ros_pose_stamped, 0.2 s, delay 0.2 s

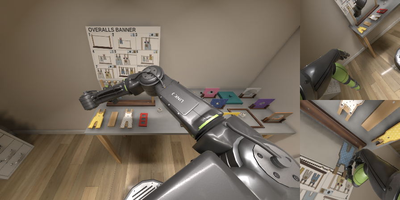R 671 -66 170, 87 -49 11, 15 4 -99, 3, tips 17 33 107, 19 59 108, 6 44 66, -10 42 58, -22 41 53. L 328 483 239, 0 -1 -100, -81 58 -1, 96, tips 15 12 123, 21 -106 124, 4 -106 125, -13 -107 122, -28 -104 102. Base. Head -30 44. Camera 94 -37 563, 62 -36 -69, -49 -87 0
right_pose: {position: {x: 0.6708, y: -0.0663, z: 0.1698}, orientation: {x: -0.306, y: 0.594, z: -0.620, w: 0.411}}
right_gripper: {position: 0.0035}
right_thumb: {thumb_x: 0.0171, thumb_y: 0.0330, thumb_z: 0.1065}
right_index: {index_x: 0.0187, index_y: 0.0590, index_z: 0.1084}
right_middle: {middle_x: 0.0063, middle_y: 0.0439, middle_z: 0.0655}
right_ring: {ring_x: -0.0098, ring_y: 0.0419, ring_z: 0.0580}
right_little: {little_x: -0.0216, little_y: 0.0411, little_z: 0.0526}
left_pose: {position: {x: 0.3278, y: 0.4832, z: 0.2390}, orientation: {x: 0.456, y: -0.890, z: 0.005, w: 0.000}}
left_gripper: {position: 0.0960}
left_thumb: {thumb_x: 0.0150, thumb_y: 0.0120, thumb_z: 0.1231}
left_index: {index_x: 0.0211, index_y: -0.1056, index_z: 0.1242}
left_middle: {middle_x: 0.0040, middle_y: -0.1062, middle_z: 0.1253}
left_ring: {ring_x: -0.0125, ring_y: -0.1069, ring_z: 0.1215}
left_little: {little_x: -0.0281, little_y: -0.1044, little_z: 0.1022}
base: {forward: 0.0000, left: 0.0000, turn_left: 0.000}
head: {pan: -0.517, tilt: 0.767}

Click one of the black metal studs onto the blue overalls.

right_pose: {position: {x: 0.6816, y: -0.0733, z: 0.1699}, orientation: {x: -0.307, y: 0.595, z: -0.620, w: 0.410}}
right_gripper: {position: 0.0000}
right_thumb: {thumb_x: 0.0168, thumb_y: 0.0350, thumb_z: 0.1054}
right_index: {index_x: 0.0193, index_y: 0.0550, index_z: 0.1061}
right_middle: {middle_x: 0.0063, middle_y: 0.0439, middle_z: 0.0657}
right_ring: {ring_x: -0.0099, ring_y: 0.0419, ring_z: 0.0581}
right_little: {little_x: -0.0214, little_y: 0.0412, little_z: 0.0528}
left_pose: {position: {x: 0.3278, y: 0.4834, z: 0.2390}, orientation: {x: 0.456, y: -0.890, z: 0.005, w: 0.000}}
base: {forward: 0.0002, left: 0.0000, turn_left: 0.000}
